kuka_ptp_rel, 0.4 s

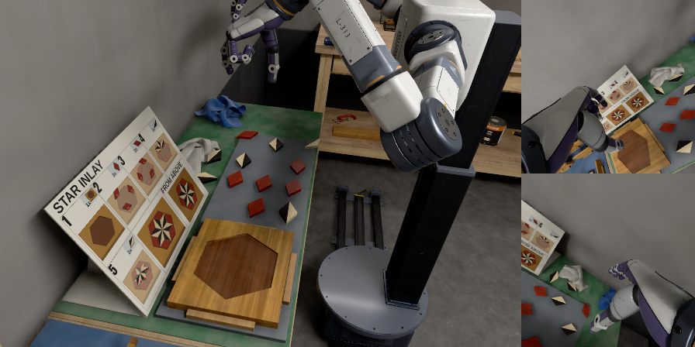R joints 112 9 -80 92 -105 98 -99, 516 70 444, 0 0 -100, 100 0 0, 96, tips 15 -12 123, 21 106 124, 4 106 125, -13 107 122, -28 104 102. L joints 58 78 -16 111 83 -99 21, 457 422 433, 0 1 -100, -100 7 0, 49, tips 15 -1 124, 15 -86 121, 6 -43 75, -10 -40 67, -21 -39 60. Torso joints 789. Camera 305 1139 711, 13 -80 -58, -98 -19 4

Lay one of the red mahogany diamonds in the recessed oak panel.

R: PTP_REL {A1 0.01, A2 0.00, A3 0.01, A4 -0.06, A5 0.01, A6 -0.01, A7 -0.05}
L: PTP_REL {A1 -19.21, A2 13.15, A3 -1.44, A4 11.15, A5 4.39, A6 25.52, A7 1.15}
L: GRIP(28.6)
L: SET_thumb({thumb_x 1.0, thumb_y -12.3, thumb_z -9.1})
L: SET_index({index_x 0.9, index_y 7.4, index_z -6.0})
L: SET_middle({middle_x 0.0, middle_y 0.0, middle_z -1.0})
L: SET_ring({ring_x 0.6, ring_y -0.4, ring_z -0.9})
L: SET_little({little_x -0.8, little_y -0.7, little_z -1.3})
